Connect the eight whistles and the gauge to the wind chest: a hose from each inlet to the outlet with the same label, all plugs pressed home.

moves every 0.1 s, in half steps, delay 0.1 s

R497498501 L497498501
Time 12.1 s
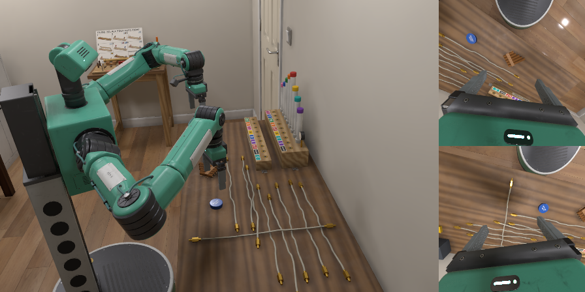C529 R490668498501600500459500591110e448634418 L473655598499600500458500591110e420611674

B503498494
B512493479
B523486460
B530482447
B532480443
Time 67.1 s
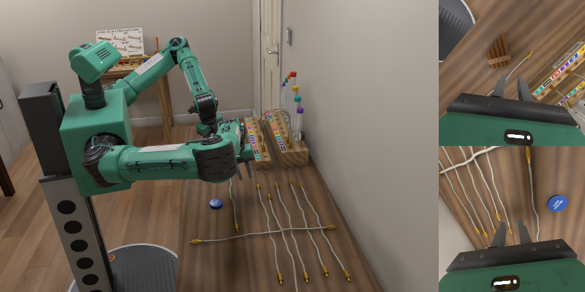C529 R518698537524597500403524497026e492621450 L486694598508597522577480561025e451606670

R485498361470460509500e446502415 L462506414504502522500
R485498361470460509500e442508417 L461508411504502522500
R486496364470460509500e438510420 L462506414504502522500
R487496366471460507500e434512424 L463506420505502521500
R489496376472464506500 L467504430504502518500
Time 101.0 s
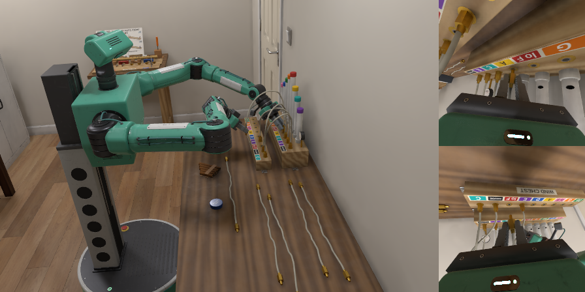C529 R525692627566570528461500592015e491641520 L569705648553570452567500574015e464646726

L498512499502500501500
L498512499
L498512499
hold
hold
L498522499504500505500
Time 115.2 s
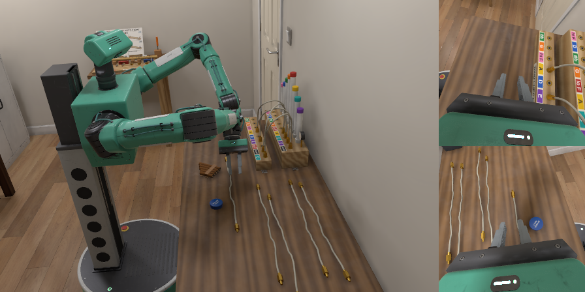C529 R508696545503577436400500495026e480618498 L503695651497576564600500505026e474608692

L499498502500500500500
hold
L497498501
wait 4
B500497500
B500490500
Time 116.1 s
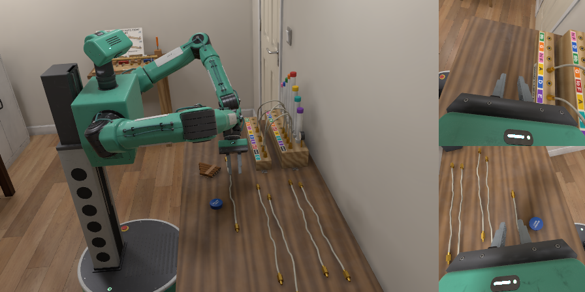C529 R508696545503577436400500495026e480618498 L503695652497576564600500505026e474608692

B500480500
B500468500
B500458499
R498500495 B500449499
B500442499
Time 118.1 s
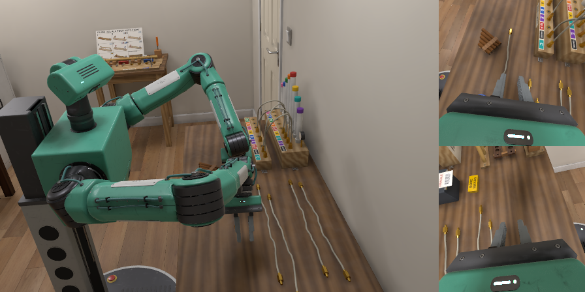C529 R512696454503577436400500496026e483618408 L508695561497576565600500505026e479608602

hold
hold
R522504501 L521506502
R552512505 L549514506
R582522507 L579524505
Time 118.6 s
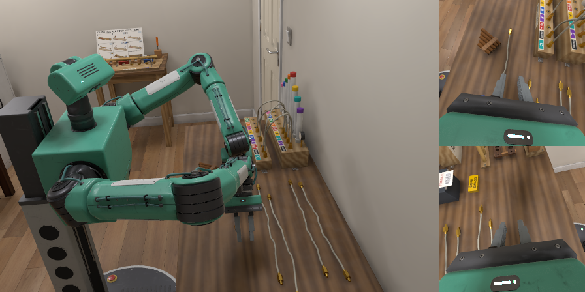C529 R513696455503577436400501496026e484619409 L509696562497576564600500505026e479609602

R600528508e526526545 L597528504e524538463
R610530506498498499500e527528555 L606532504e526544455
R613528505e529534561 L608530505501500498500e526550451
R614528506e529542565 L610530506e527558444
R614530506e528548571 L610532506e526564439
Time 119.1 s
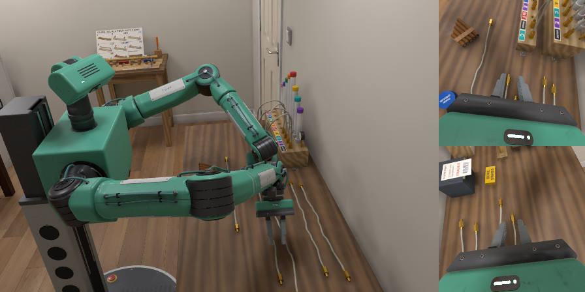C529 R539703456503576435400500496026e490625420 L534704563496576565600501506026e485619594

R607534507e525554577 L601536506501502498500e526572434
R596538506e521558579 L590540505e520574432
R579542505 L572542504
R559544504499498497500 L555542502501500498500
R539540503 L539540503
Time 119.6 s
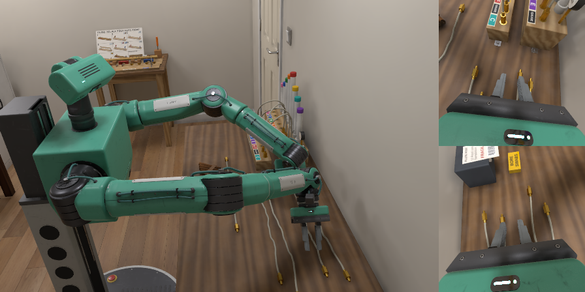C529 R566712458502576435400500496026e495638438 L559714564496576565600501506026e490635578

R528536503 L527534501
R513520500 L512520502
R502506501 Le499530493
L497498501
hold
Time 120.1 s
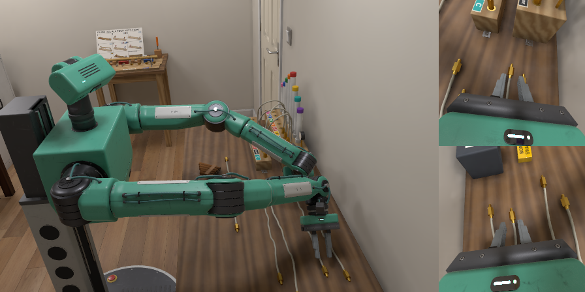C529 R572720458503576435400500495026e496646445 L565721565496575566600500506026e491646571

hold
hold
hold
L496498503
hold
hold
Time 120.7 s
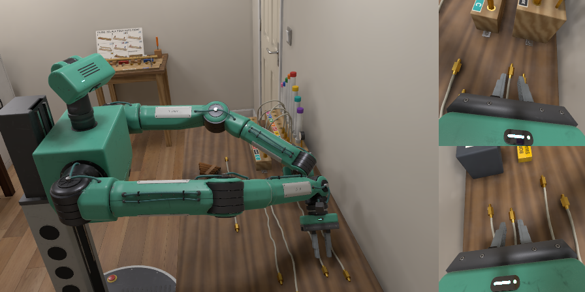C529 R572720458504576435400501495026e496646445 L565721565496575566600500506026e491647572

hold
R499508481496500500500 L495510518504500500500
R499518463489500499500 L491524534509502500500
R498526461488500501500 L493530535511502501500
R498524474491500500500 L494526524507500499500
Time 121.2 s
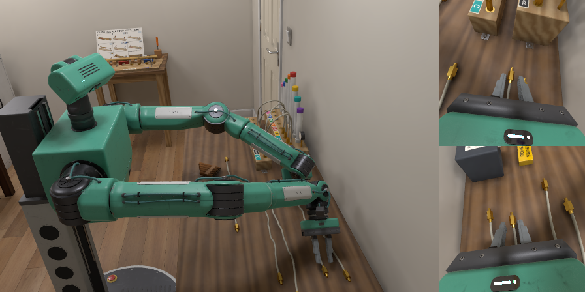C529 R572722453504573431400501495026e496648445 L565725569496573569600500505026e491648573

R496520486 L496522512
R496516495 L494518506503500499500e499536493
R496510498 L496510500
R498504499500500500474 L497502501500500500474
hold
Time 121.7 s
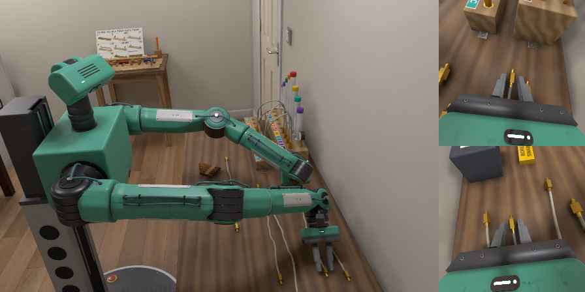C529 R572726451504571429400501495026e496652445 L564729571497570571600500505023e490654574

hold
hold
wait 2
R496492503511500501500 L496492498491500500500
R495482504521500502500e499478472 L497480494480500499500
R496464507535500503500e497462451 L497462489470500497500
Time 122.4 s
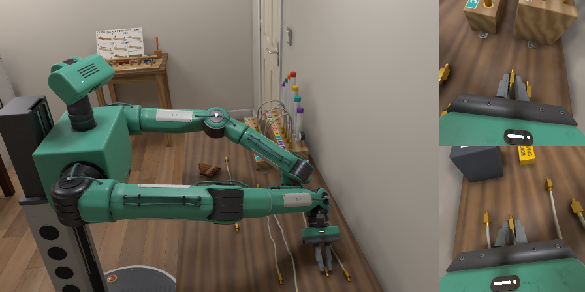C529 R573726451504572431400501495015e496651444 L564729571496572570600500505015e490653575

R496450512544500503500 L496448482461500497500
R496440512553500503500 L493440476452500497500
R497440514555502502500 L491440470449500498500
R493440526556506498500 L485436472447498497500
R485444546553510494500e482484441 L476436476448496495500e476470589
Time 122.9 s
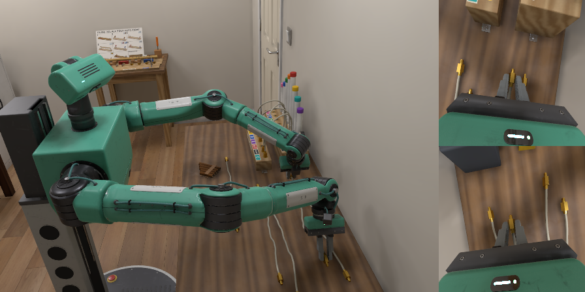C529 R572715453502593464400500495015e493641426 L564717566498592540600499505015e489642593

R470452574546520490500e485484456 L447440488453490491500e465470608
R458462600536530487500e489488474 L420448496460484490500e449476622
R453472615528536485500e495494488 L399456507465480488500e437484627
R452476620525538484500e500494500 L392464515473476488500e430494619
R452480620523538483500e503492511 L389470521475474487500e422496613
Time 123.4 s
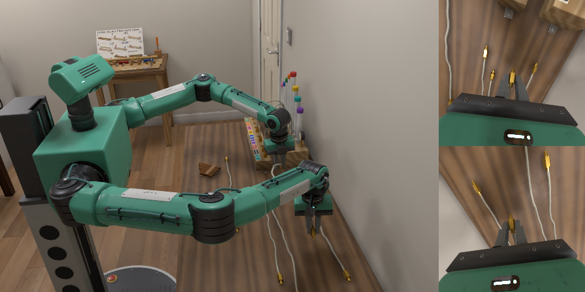C529 R565704474509600500402509516015e489636413 L549703563506600503598494516015e477634623

R450480620523538483500e506492519 L392470529475474487500e413498608
R450480620523538483500e510492528 L400470547473474488500e397506609
R452478621525538484500e512488538 L413468567471470487500
R452478624525538484500 L437472589472470485500
R452478624525538484500 L460474606472470485500
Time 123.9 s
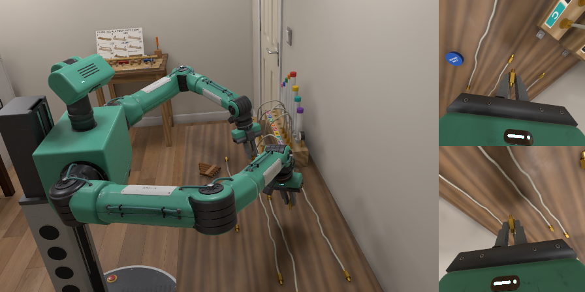C529 R553699505527595514415517551015e491633418 L524695573521596482590488542015e451634653

R451480623522538484500 L483478618473472486500
R452480620522538484500e516492581 L499480622475474487500
R453478618523538483500e513488591 L506480621478474486500
R453478615525538484500e509490598 L509478620478474486500
R453478613525538484500 L508480617478476486500
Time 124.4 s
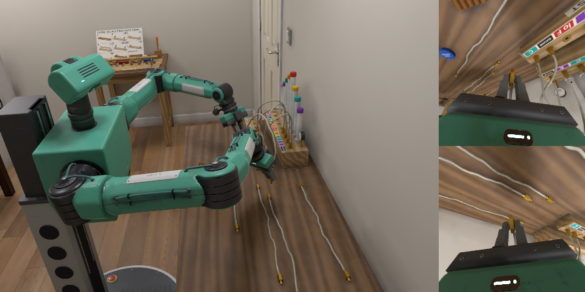C529 R541694538547586520440515579015e494630437 L519689603539586468575490565015e419641670

R454476612523538483500 L506478616478476486500
R455478610523538483500 L506478612478476486500
R458478600522534484500e487504613 L504480604480478487500
R466484577517526489500 L504484579483482489500
R476486549512518490500 L501488553489488494500
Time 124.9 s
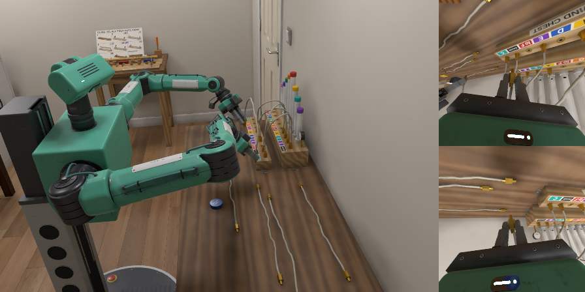C529 R529689567565574518470503595015e494630465 L521684633556574462559497581015e399645674

R488492523 L501492523495494497500
R495496504 L500494504
hold
R497498496500500500500
hold
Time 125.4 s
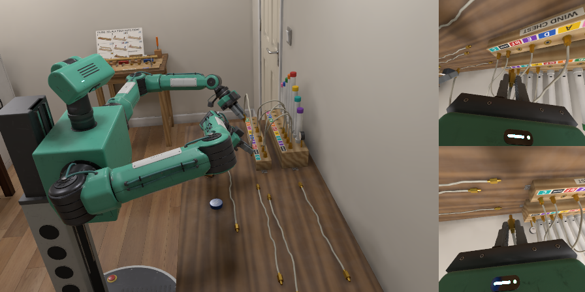C529 R526688574570570517478499597015e492630473 L522683640561570462554499584015e396645674

hold
hold
L498496495
hold
hold
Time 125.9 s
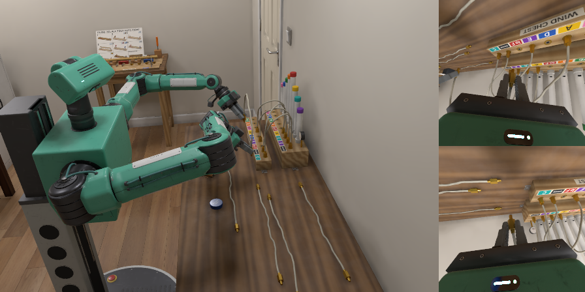C529 R526688574570570516478499598015e492630473 L521683640561570462554499584015e396645674

hold
L498498499 B500504502
B501514509
B502528519
B503541527
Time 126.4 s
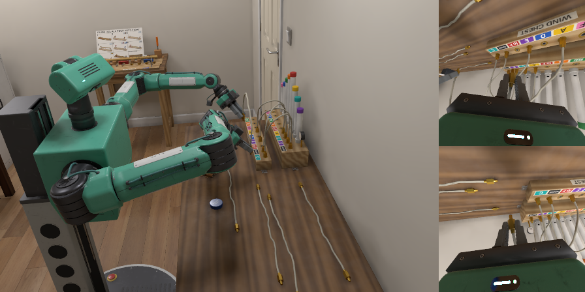C529 R525687579569570518476499597015e493630477 L520682645561570463552499585015e394645676

B504551534
B504556537
B503556537
B503551533
B503541527
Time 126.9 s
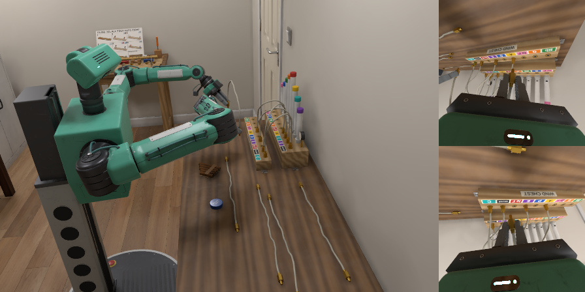C529 R515688625567570526465500593015e495630516 L501683690565570470542500591015e375645703

B502527519
B501513509
hold
hold
hold
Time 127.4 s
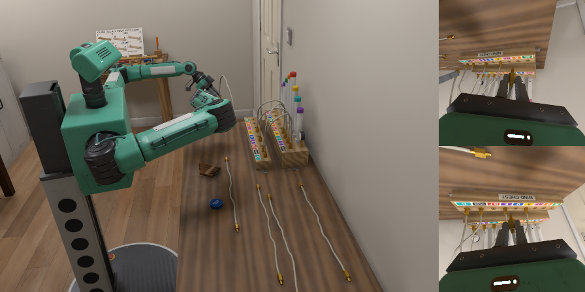C529 R510687640565570529460499592015e495630535 L494683704566570474538499593015e364645715

hold
hold
hold
hold
R509502491 L527496501
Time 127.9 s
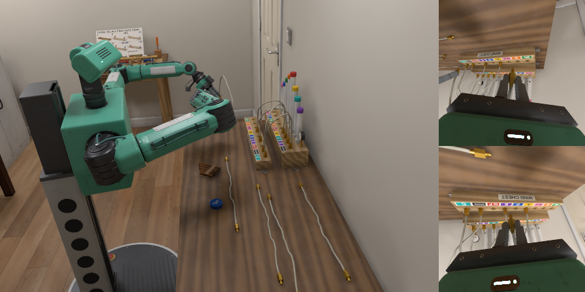C529 R510688641565570529460499592015e495630536 L493683705567570474537499593015e364645715

R518508487 L557498508
R532516483 L593500508500502500500
R539520478 L613502505500504500500
R546524472 L623506495500510500500
R550526470 L623512481501514498500e637500480
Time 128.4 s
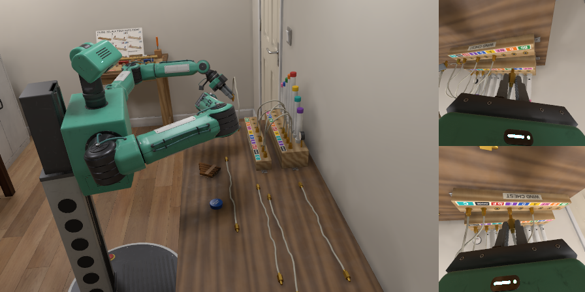C529 R517692637565570529460499592015e497633532 L514684707565570471540500592015e382645716

R552528471 L619516468501520498500e639506472
R550526474 L615518462503524499500e641510459
R544524480 L614522456503526499500e646518446
R538520488e503512495 L612522451501526498500
R531520496 L604524435501522498500
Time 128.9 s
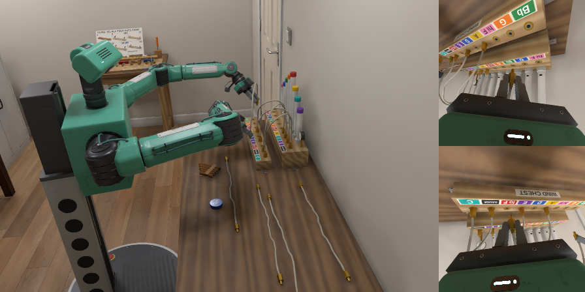C529 R531699631565570529460499592015e500637525 L545690698558570459558499581015e417646707

R529516502 L588522420500518500500
R525518504 L565520399500510500500
R524516506 L543518385500504500500e550506461
R523516508 L526516387
R523516508 L520516398
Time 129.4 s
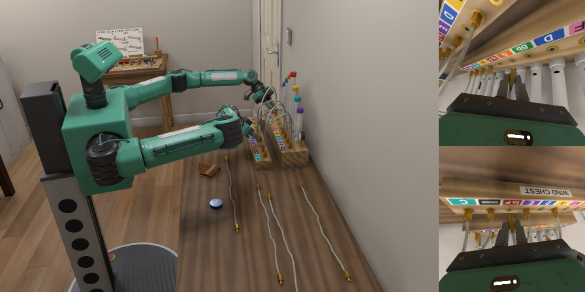C529 R538704632565570529460499592015e500641526 L564696675553570452567500575015e441651693

R521514507 L515524424
R515510506 L510526451
R508504502 L503516477
R500500500
hold
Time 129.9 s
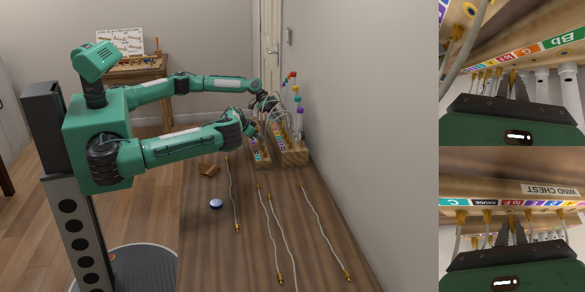C529 R543707634566570529460499592015e500644528 L567701661553570452567500574015e445653689

hold
hold
hold
L498496499
hold
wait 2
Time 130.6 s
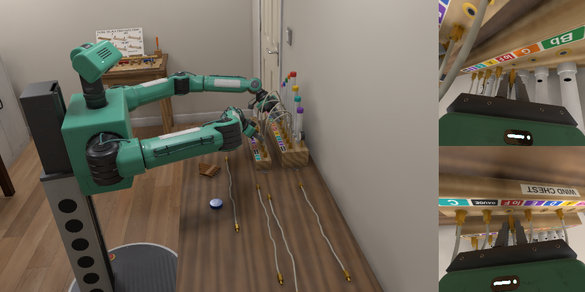C529 R543707634566570529460499592015e500644528 L567701661553570452567500574015e445653689

R502504496 L499506497501500498500
R503510495502500501500 L500512496499500497500
R503512495 L500514496
R500508496 L500508496
R499506497 L499504497
R497506496 L497504496
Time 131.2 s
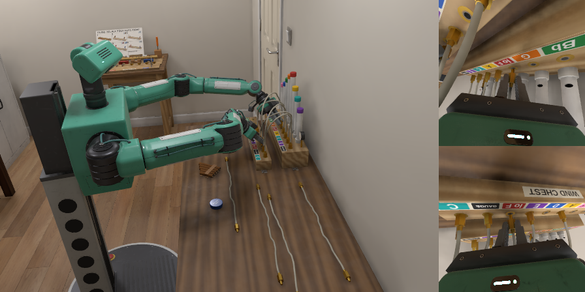C529 R543710634565570529460499592015e500646528 L568704661554569452567499574015e445655689

R496510498499500502500e497506510 L496508498502500501500
R498512499e496502512 L496512498
R499510497e499504511
R499510497e498510504 L498510499501500503500e509498491
R499508497498500504500 Le512494490
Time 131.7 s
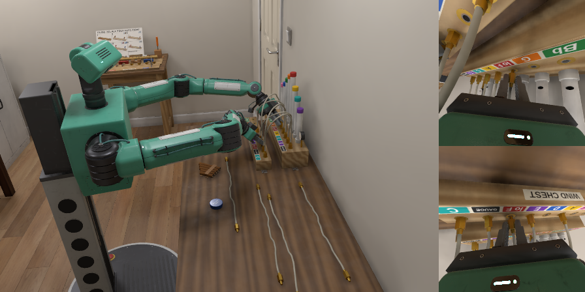C529 R543711634565570529460499592015e499646529 L568705661555569452567499575015e445656688

hold
hold
R499518497498500504500 L498520499503500504500
R499528497497500505500 L498530499504500505500
R499532497 L498536499
